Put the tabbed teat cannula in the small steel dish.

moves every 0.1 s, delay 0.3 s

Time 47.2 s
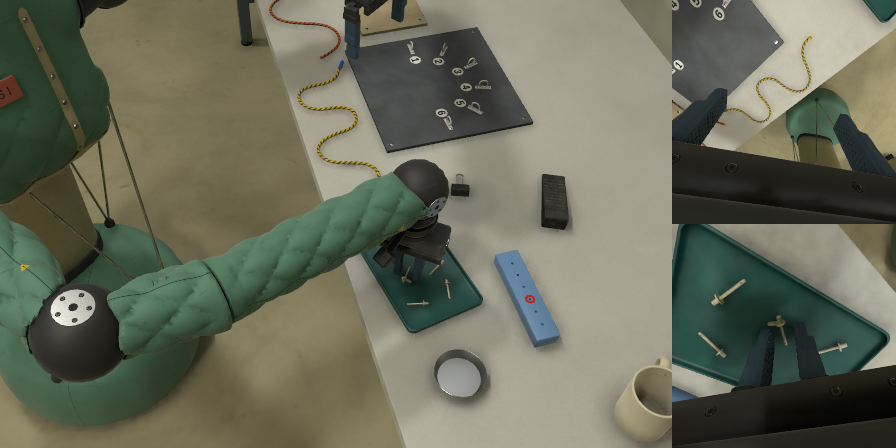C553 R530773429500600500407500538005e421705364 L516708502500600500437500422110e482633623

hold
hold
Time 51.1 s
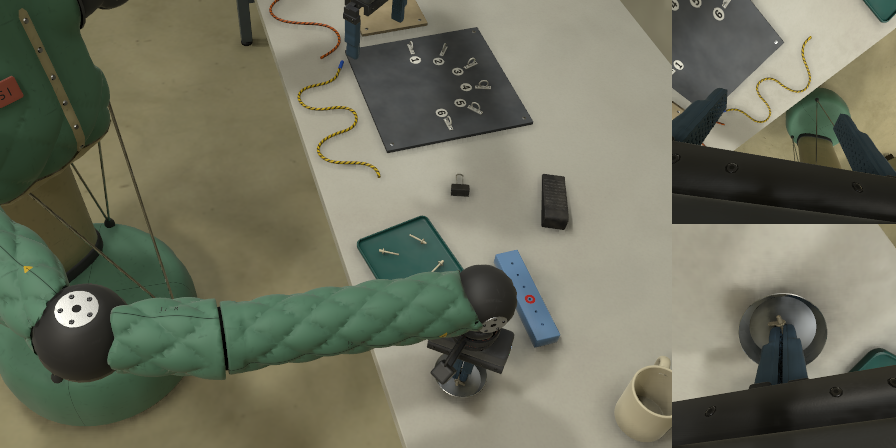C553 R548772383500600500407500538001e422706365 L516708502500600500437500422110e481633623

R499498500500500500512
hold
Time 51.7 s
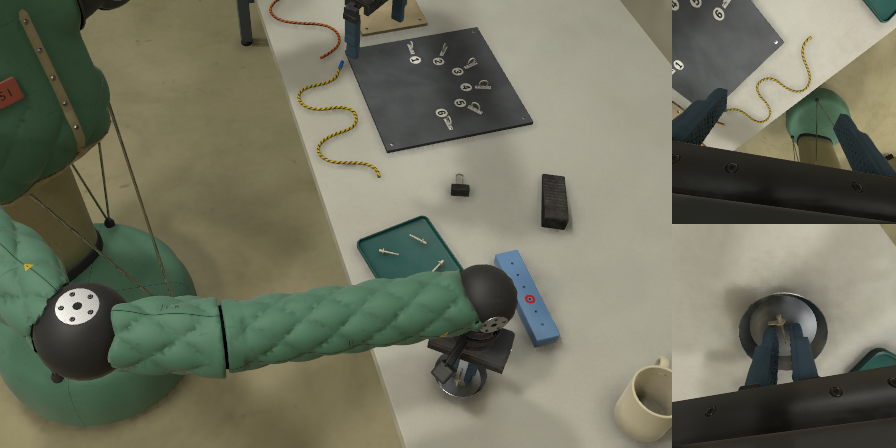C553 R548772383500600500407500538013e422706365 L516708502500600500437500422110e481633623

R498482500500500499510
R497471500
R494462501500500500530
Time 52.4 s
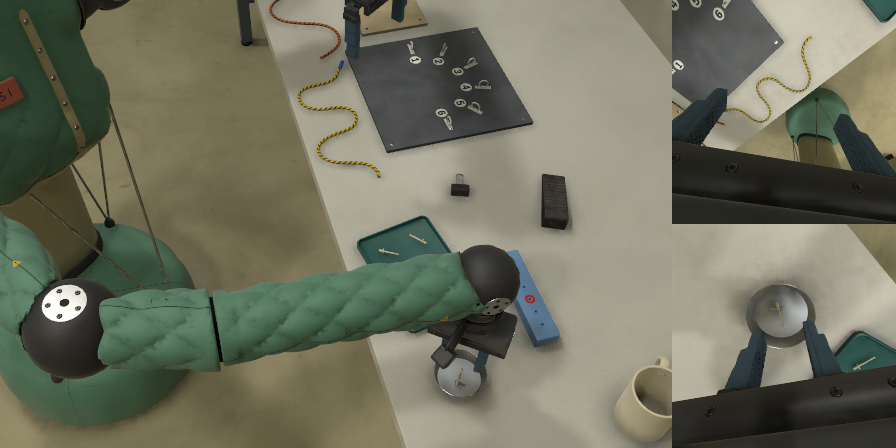C553 R546757384500600500407500538043e420698362 L516708502500600500437500422110e481633623

R481478505e493493494
R488485503
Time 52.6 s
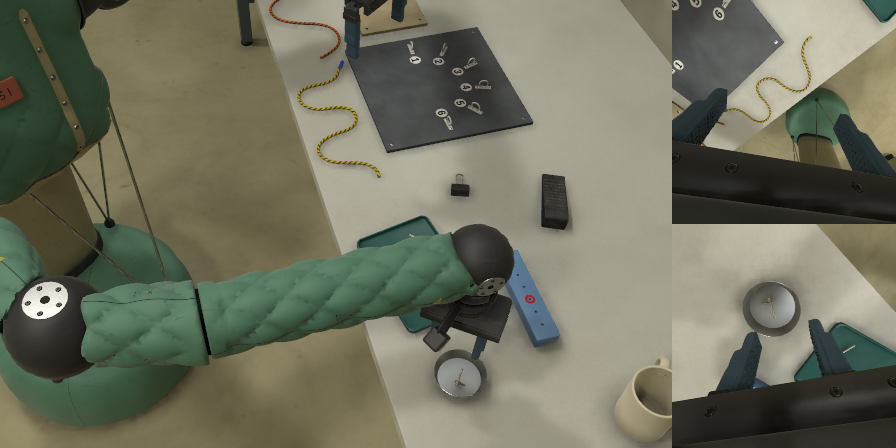C553 R541749385501600499407501538050e416693359 L516708502500600500437500422110e481633623

R493492502
hold
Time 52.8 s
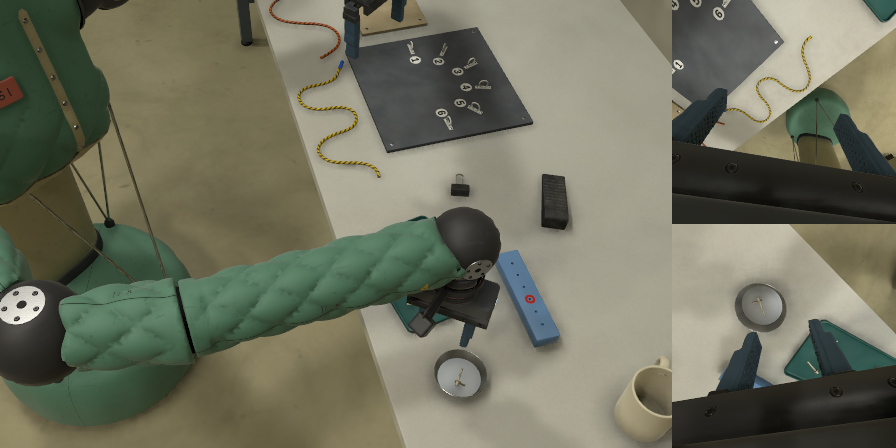C553 R537744386501600499407501538050e413690356 L516708502500600500437500422110e481633623

hold
hold
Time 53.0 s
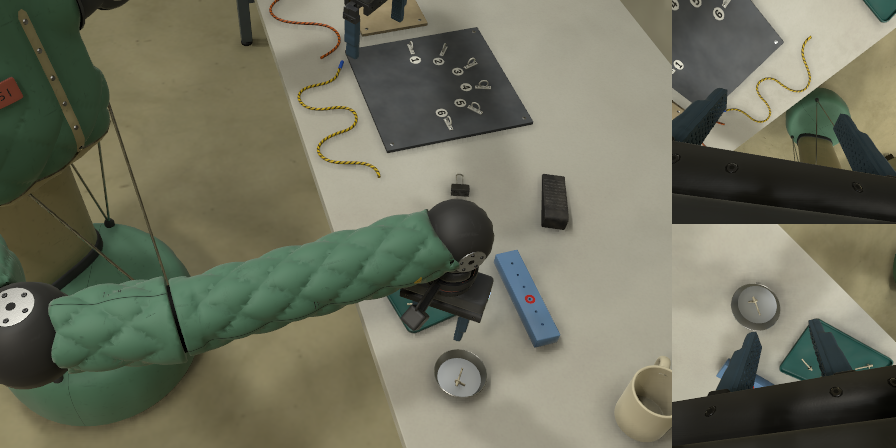C553 R536742386501600500407501538050e412690355 L516708502500600500437500422110e481633623

hold
hold
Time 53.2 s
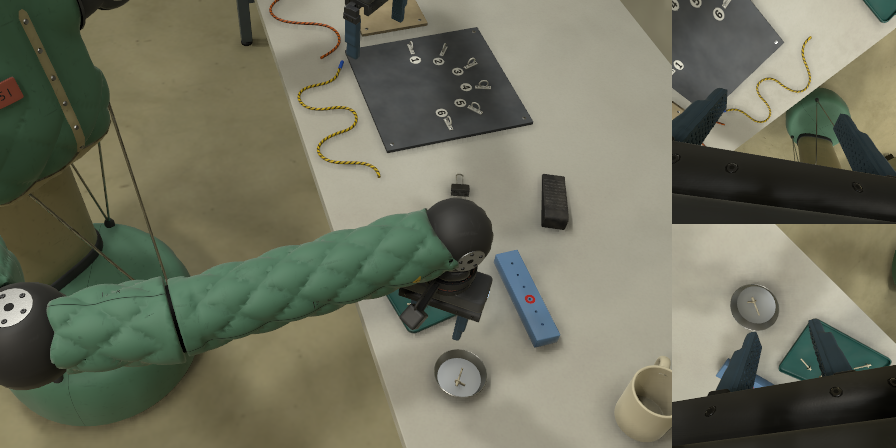C553 R536742386500600500407500538050e412690355 L516708502500600500437500422110e481633623

hold
hold
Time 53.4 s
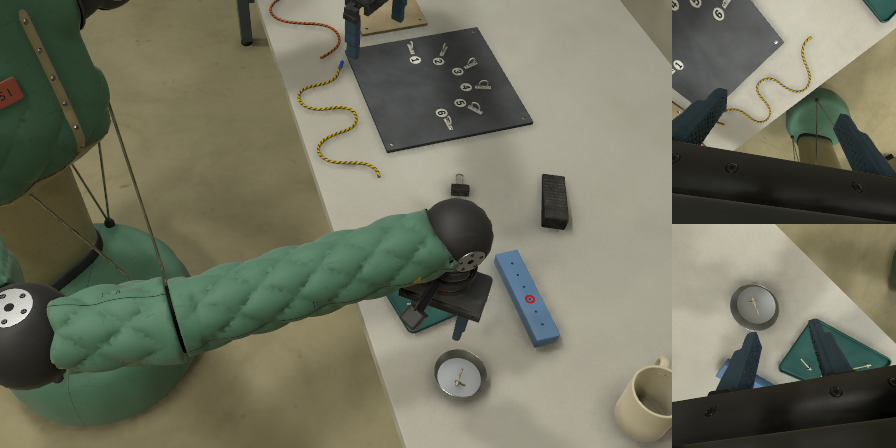C553 R536742386500600500407500538050e412690355 L516708502500600500437500422110e481633623

hold
hold
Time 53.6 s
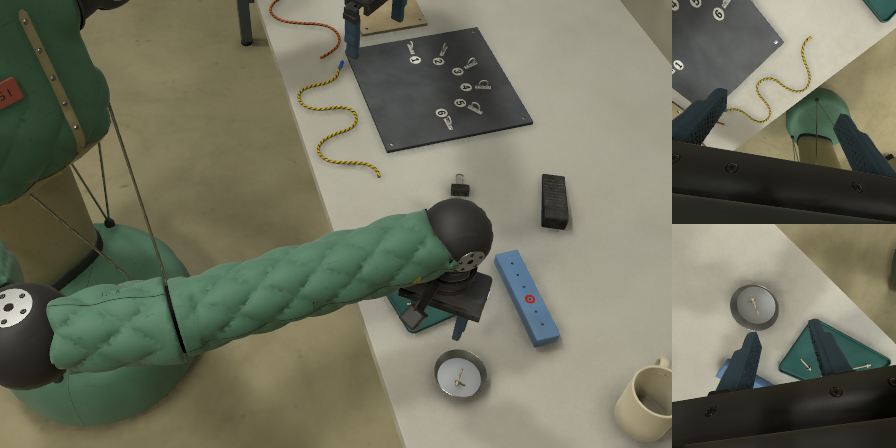C553 R536742386500600500407500538050e412690355 L516708502500600500437500422110e481633623

hold
hold
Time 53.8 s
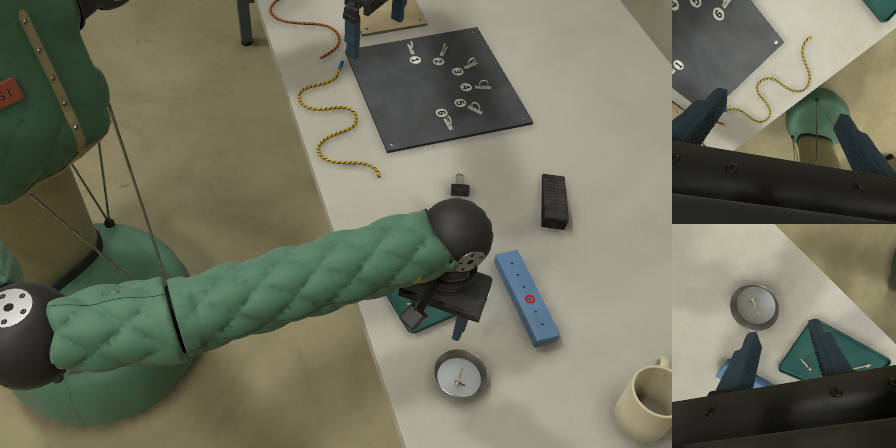C553 R536742386500600500407500538050e412690355 L516708502500600500437500422110e481633623

done
